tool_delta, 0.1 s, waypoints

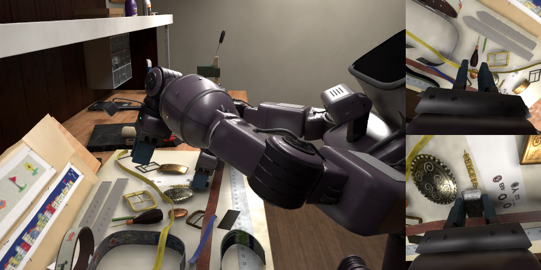R -14 481 985, -33 94 4, 10 0 99, 35. L -145 314 774, -35 93 -9, -28 -1 96, 23. Camera 532, 0 32 95, 100 1 0

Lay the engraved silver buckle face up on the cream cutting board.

R511516471500500499490 L500500500499501501500
